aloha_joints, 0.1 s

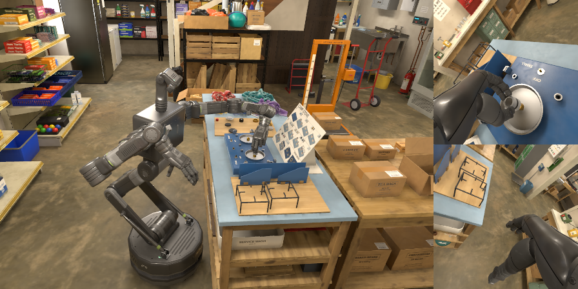R joints 122 85 -77 111 -84 91 -162, 392 -402 242, 0 0 -100, 99 17 0, 96, tips 15 -12 123, 21 106 124, 4 106 125, -13 107 122, -28 104 102. L joints 95 44 -76 78 117 -82 -54, 529 188 111, 0 0 -100, -1 100 0, 20, tips 15 -29 123, 24 -64 125, 6 -63 125, -10 -43 56, -22 -41 51. Torso joints 236. Base. Camera 919 -1264 962, -35 80 -49, 91 42 3
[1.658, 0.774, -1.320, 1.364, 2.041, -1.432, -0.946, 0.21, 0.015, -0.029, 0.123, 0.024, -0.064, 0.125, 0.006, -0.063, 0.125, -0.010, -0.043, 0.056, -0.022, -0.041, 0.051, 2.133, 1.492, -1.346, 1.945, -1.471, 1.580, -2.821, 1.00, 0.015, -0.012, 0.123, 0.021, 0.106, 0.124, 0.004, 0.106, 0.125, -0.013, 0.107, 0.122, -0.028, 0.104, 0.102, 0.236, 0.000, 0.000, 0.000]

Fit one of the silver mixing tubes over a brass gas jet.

[1.630, 0.794, -1.303, 1.378, 2.057, -1.405, -0.973, 0.05, 0.016, -0.043, 0.120, 0.023, -0.058, 0.123, 0.006, -0.056, 0.122, -0.010, -0.043, 0.056, -0.021, -0.041, 0.051, 2.133, 1.491, -1.346, 1.945, -1.471, 1.580, -2.820, 1.00, 0.015, -0.012, 0.123, 0.021, 0.106, 0.124, 0.004, 0.106, 0.125, -0.013, 0.107, 0.122, -0.028, 0.104, 0.102, 0.236, 0.000, 0.000, 0.000]
